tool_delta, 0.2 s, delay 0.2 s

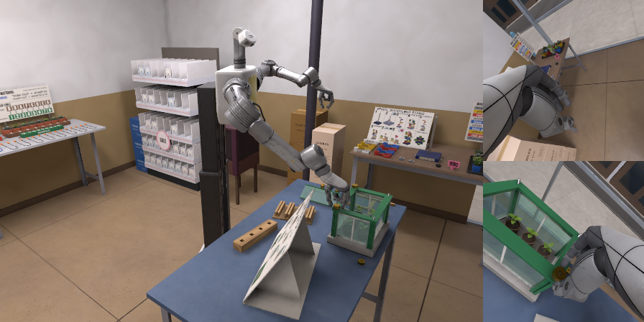R 379 666 1171, 0 100 0, 88 0 -47, 17, tips 15 27 134, 17 74 135, 7 47 80, -11 43 71. L 542 466 2110, 0 100 0, -100 0 2, 18, tips 16 -34 134, 26 -68 135, 7 -68 135, -11 -44 71. Base. Camera 851, -1 37 93, 100 2 0

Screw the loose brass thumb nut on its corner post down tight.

R501500502500500500490t501505500i500492500m500500500r500500500 L500500500500500500501t500500500m500500500r500500500 B500500500
